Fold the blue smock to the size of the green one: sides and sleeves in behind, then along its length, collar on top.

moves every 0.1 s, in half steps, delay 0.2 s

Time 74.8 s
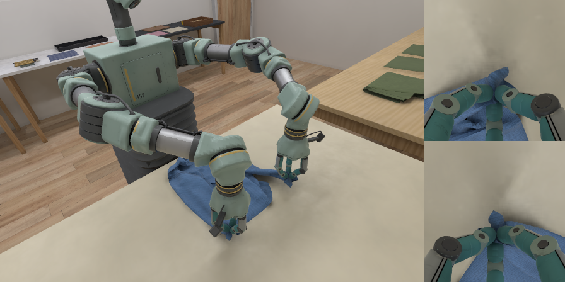C537 R502636337500600500439500579003t500493648i509507648m492506648e436562359 L550636382500600500573500432003t500509647i509495647m492495647e534562449

hold
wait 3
R492494499500502500500 L501494509500498500500
R485490496500504500500 L505490514500494500500
R469484488500508500500 L511482526500490500500
R453476482500512500500 L518472539500486500500
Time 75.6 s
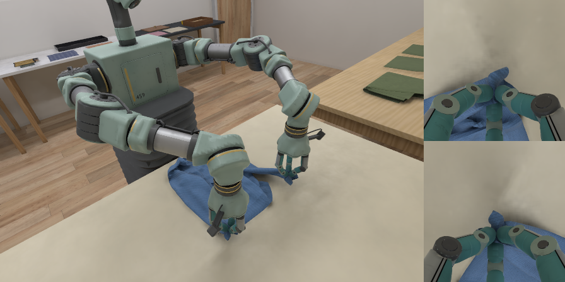C537 R501635336500600500439500579003t500493648i509507648m492506648e435561358 L551635383500600500574500432003t500509647i509495647m492495647e534561450

R433468472500516500500 L525462556500480500500
R418462465500522500500 L531456571500474500500
R409462459500524500500e427466466 L534458582500472500500
R405462457500526500500 L535460586500470500500
R405468457500526500500 L534468589500468500500e529466571
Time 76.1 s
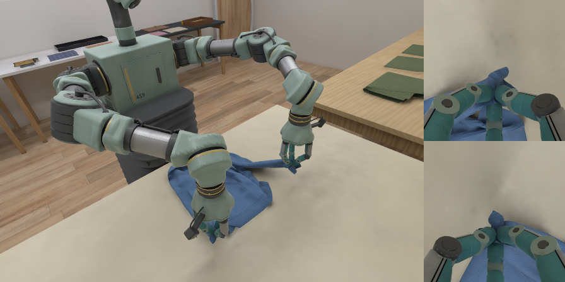C537 R491630331500600500447500585003t500493648i509507648m492506648e426557353 L555629391500600500581500442003t500509647i509495647m492495647e539556458

R405472460500528500500 L533474590500468500500e527472572
R404478463500530500500 L530480589500466500500e528486576
R401480465500534500500e416496476 L528484591500466500500e528496581
R399484472500536500500e412502477 L527486592500466500500
R398484478500538500500e410500481 L525486593500466500500
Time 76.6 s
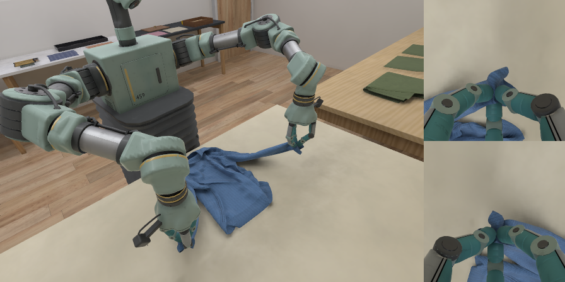C537 R473625323500600500464500593003t500493648i509506648m492506648e409550348 L562624408500600500592500460003t500509647i509495647m492495647e546549474

R400486484500538500500e412496487 L521490591500464500500
R399488486501538502500e417490493 L517492589501464502500
R403492491501538502500e423490496 L513496587501464502500
R405498494501538502500e420502496 L509498585501466502500e508504573
R409500497500538500500e419512497 L505502583502466499500e509514575
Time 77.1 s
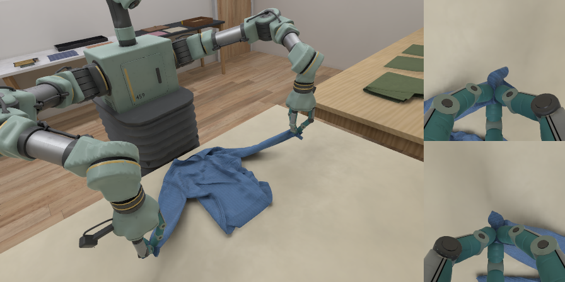C537 R453622319500600500488500599002t500493648i509506648m492506648e390549344 L567623425500600500598500482003t500509647i509495647m492495647e550548491

R411506500500538500500 L502506582502466499500
R414508503500538500500 L500508579502464499500
R417510508500536500500 L499512577500464500500
R427512511500534500500 L495512568500468500500
R438512513501528502500 L495512558500474500500
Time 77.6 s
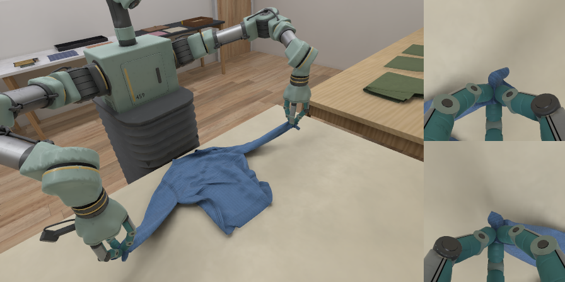C537 R436624319500600500513500599002t500493648i509506648m492506647e373550344 L569624440500600500600500505003t500509647i509495647m492495647e551549506

R455510510501522502500e462520502 L495508541500482500500e500518534
R469508508501514502500e474522501 L497506530501488502500e502522523
hold
L499500508500496500500
hold
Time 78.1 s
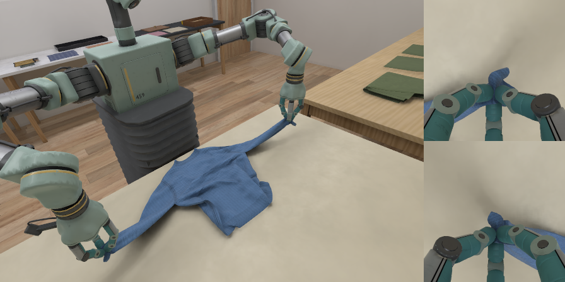C537 R426626320500600500529500596002t500493648i509506648m493506647e362552346 L568626450500600500598500520002t500509647i509495647m492495647e551551516

hold
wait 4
R500498500 L499498498
hold
hold
hold
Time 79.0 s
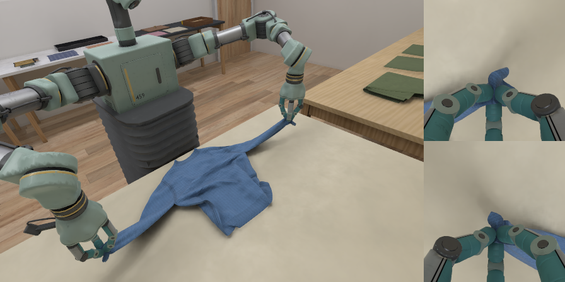C537 R426626320500600501530500595002t500493648i509506648m493506647e361553346 L568626450500600500598500522002t500509647i509495647m492495647e552552518

hold
R503502498499500498500 L502502499
R507508493 L508508494500502500500
R516520484499498498500 L518522487500504500500
R522532476500496500500 L525532480500506500500
R527542473500494500500 L529542475500506500500
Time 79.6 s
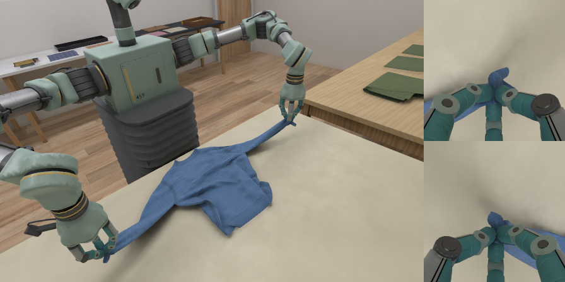C537 R426627320500600500530500595002t500493648i509506648m493506647e362554346 L568627449500600500598500521002t500509647i509495647m492495647e552553517

R527550476500492500500 L526548474500506500500
R524552478 L522552476499506498500
R521554485497492500500 L515554479499506498500
R518556487 L512556482499506498500
R516556491500492500500 L508558484500508500500
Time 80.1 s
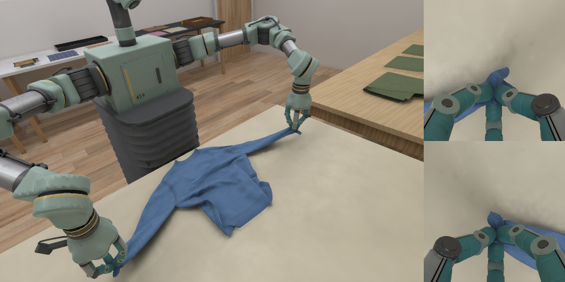C537 R431635315500600501526499596002t500493648i509506648m492506647e369558344 L573635445500600501598500518002t500509647i509495647m492495647e553557510

R513548493 L506550488
R508536497500496500500 L503536493
R503520500 L500520497499502498500
hold
hold
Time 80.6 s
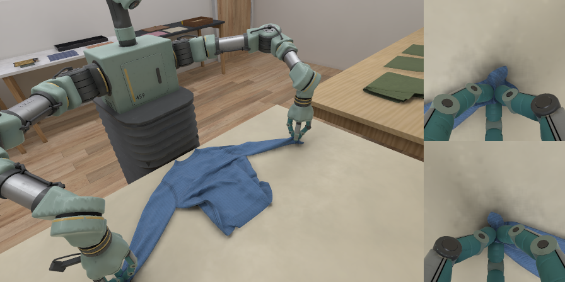C537 R434645313500600501522499597002t500493648i509506648m492506647e374564342 L575646442499600501599500513002t500509647i509495647m492495647e554564505

hold
hold
Rt500525484 Lt500477485i469517476m529518476
R498498501t500516489i479487484m520486484 Lt500485490i478512483m521513483
Rt500496496i498498494m501497494 Lt500503497i497501495m501502495
Rt500482499i513507499m485507499 Lt500517500i513492499m486492499
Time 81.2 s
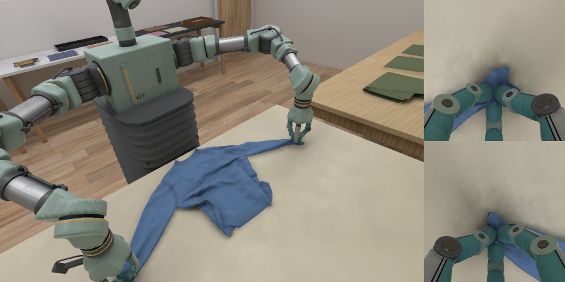C537 R434647313500600500522500598002t500493648i509506648m492506647e374565342 L575647441500600500599500513003t500509647i509495647m492495647e554564505

Rt500482499i517510500m482509500 Lt500520501i517489500m482490500
Rt500480501i518511502m481511502 Lt500519501i519488501m482489501
Rt500491501i509505501m491505501 Lt500508500i509494501m491494501
Ri502501500m498501500 Lt500501500i503498500m497498500
Li499501500
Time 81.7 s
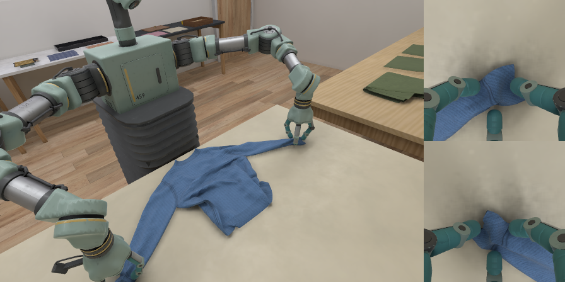C537 R434647313500600500522500598041t500472646i525514647m475514646e374565342 L575647441500600500599500513041t500530647i525486646m476486646e554564505

Rt500501500 Li499501500m501501500
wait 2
R498496501 L498496501
R500488500 L500488503
R499478498 L501478502
R500462497 L503462500
R499448496 L504448502
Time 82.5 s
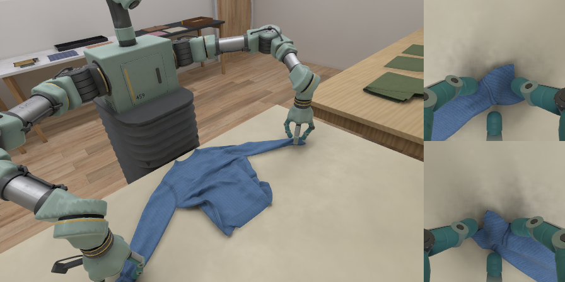C537 R434646312500600500522500598042t500471647i525514647m475514646e374565342 L576646441500600500599500513041t500529647i525486646m475486646e554564505

R501440494e507470503 L506440501e498470494
R501440494500498500500e507468503 L504440499e495466494
R504446499500494500500 L501446494500506500500e498474484
R512454503500488500500 L497454485500512500500e498480480
R524458510500482500500 L489460474500518500500
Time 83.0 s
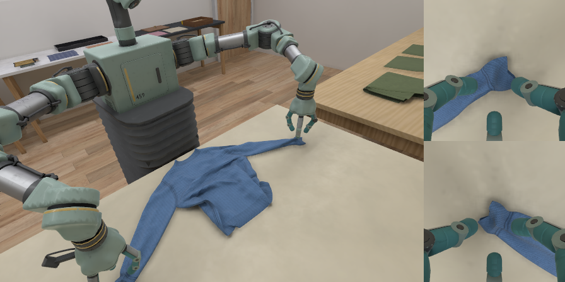C537 R435637311500600500522500598042t500471647i525514647m475514646e373560343 L577637441500600500599500513041t500529647i525486646m475486646e553560506

R537464518500480500500 L480464462500520500500
R550466525500478500500 L472466451500522500500
R561468530500480500500 L465468441500522500500
R571470537500478500500 L458470432500522500500
R577474538500480500500 L456474428500520500500
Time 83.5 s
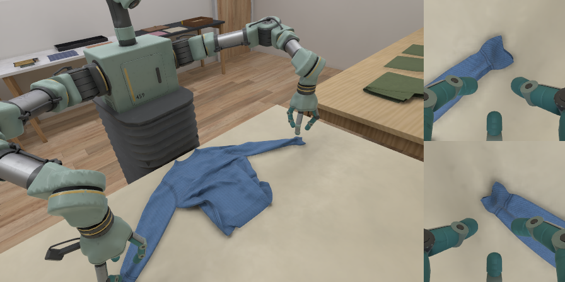C537 R441630314500600500510500599042t500471647i525514647m475514646e377556343 L574630435500600500600500501041t500529647i525486646m475486646e553556502

R559482531500484500500 L464482442500514500500
R537490520
L489494488500504500500
hold
hold
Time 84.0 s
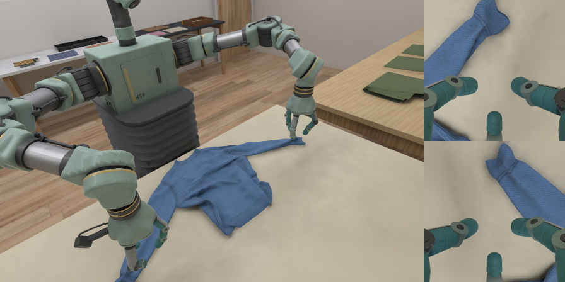C537 R452626319499600500499500600042t500471647i525514647m475514646e387554343 L568627424500600500600500491041t500529647i525486646m475486646e551554492

hold
R507496507500498500500t500504500i497498500m503499500 L493498493t500496500i497501500m502501500
R518496512500494500500t500503499i496498499m503498499 L484498482t500495500i496502500m504502500
R541498522500488500500t500510497i488493496m512493496 L468498462500502500500t500495500i496502500
R562498534499482498500t500502499i498499499m502499499 L454498442500504500500t500497499i497502499m503502499e486496439
R583500544499476498500t500507498i492495497m508495497e581502510 L438500424500506500500t500493498i492505497m508505497e480496421
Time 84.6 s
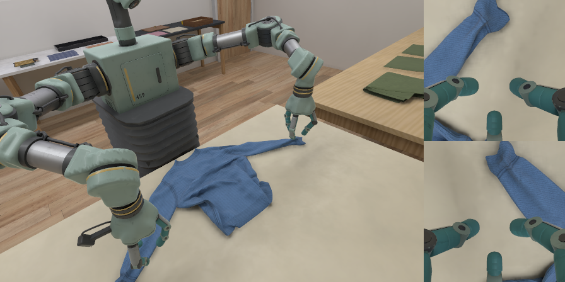C537 R454626320500600500498500600037t500474647i523513646m477514646e388554343 L567626423500600500600500490037t500526647i523486646m477487646e551554491

R596502552499472498500t500496502i504502502m496502502e595504516 L430502413500508500500t500499500i499501500m501501500e473496408
R601504555500470500500t500502500i497498500m503498500e603510520 L423504407500508500500t500501501
R602508557500468500500t500496502i505503503m496503503e604514524 L423506407500508500500m497498502
R601508558500468500500 L423508407500508500500
R600510556500468500500 L425510409498508501500t500501500
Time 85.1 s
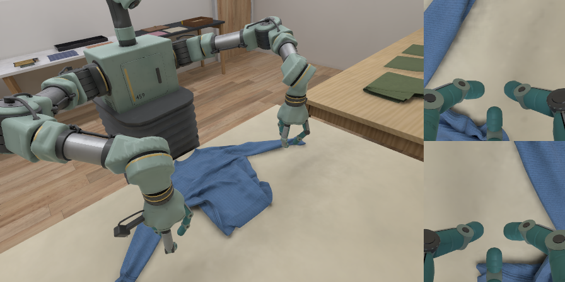C537 R469627327500600500483500599027t500478646i518510645m482510645e402554345 L556627409500600500599500486027t500522646i519489646m481489646e548552478

R595520560500470500500 L425520413498508501500
R589532559500474500500m499500500 L428530417497508500500
R580544556499476498500 L435542423
R569550551499480498500 L443550435499506498500
R549544541499484498500 L458546452
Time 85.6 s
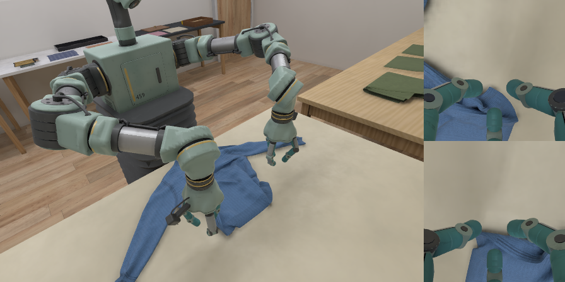C537 R488630338499600500463500593032t500476647i521512647m480512647e420558350 L542630391500600500598500481030t500524647i520489646m480488647e540555461

R535532532 L469534468500504500500
L480520482
R508508511
hold
hold
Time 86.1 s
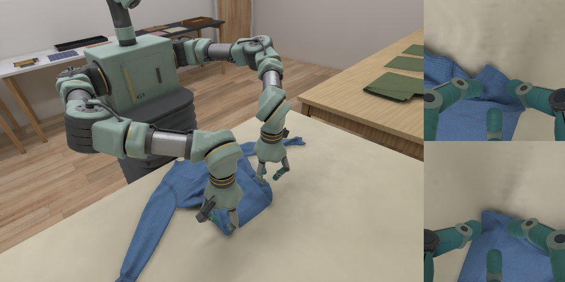C537 R499638345500600500454500589033t500476647i521512647m479512647e430564355 L534638382500600500598500478030t500524647i520489646m480488647e535561450

hold
hold
R497500502 L498502501
R495504504 L497506502
R494514505 L496514501
R495522506 L493522500
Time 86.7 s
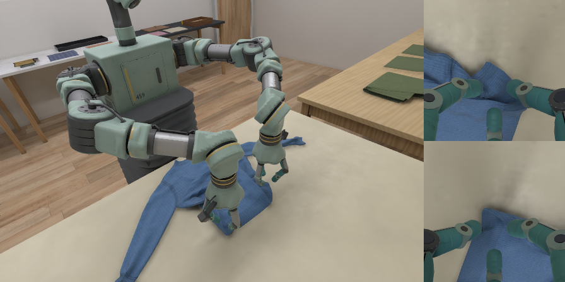C537 R499639345500600500454500589033t500476647i521512647m479512647e430565355 L533639381500600500598500478030t500524647i520489646m480488647e534562450

R495528506e508518504 L493526500
R496530505 L494530502e493520490
R496530505 L497530502
R498530504 L497530502
R498526504 L497526502
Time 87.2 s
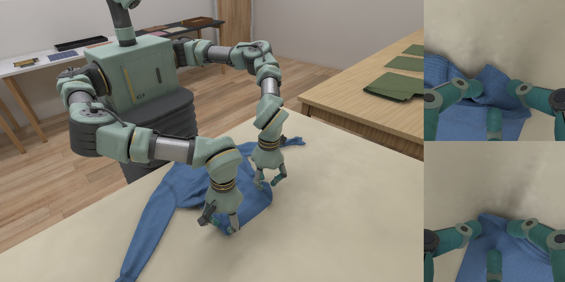C537 R498644346500600500454500589033t500476647i521512647m479512647e430567355 L532644381500600500598500478030t500524647i520489646m480488647e534565449

R498520501 L497520502
hold
hold
hold
hold
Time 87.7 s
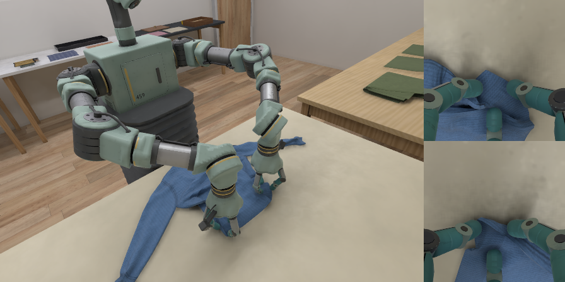C537 R498648346500600500454500589033t500476647i521512647m479512647e431570355 L532648381500600500598500478030t500524647i520489646m480489646e533567448

Rt500505500i496498500m504498500 Lt500495500i497501501m503501501
Ri495497500 Li496502501m504502501
Rt500506500 Lt500495500i496502500m504502500
Rt500506500i495497500m504498500 Lt500495500i495503500m504503500
Rt500505500i495497500m504498500 Lt500495500i495503500m504503500
Rt500506500i495497500m504498500 Lt500495500i495503500m504502500
